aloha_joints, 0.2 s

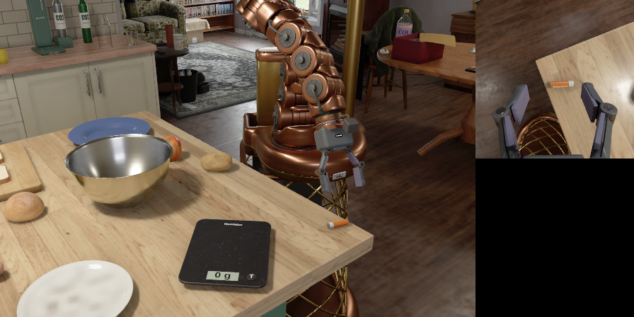R joints -6 2 26 32 -81 11 -145, 553 30 96, 51 16 -85, 29 -96 0, 72. Torso joints 577. Camera 1441 -211 586, -91 1 -43, 2 100 -2
[-0.103, 0.031, 0.447, 0.557, -1.406, 0.199, -2.527, 0.75, 0.577]

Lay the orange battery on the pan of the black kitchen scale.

[-0.062, 0.055, 0.407, 0.562, -1.451, 0.160, -2.470, 0.75, 0.576]
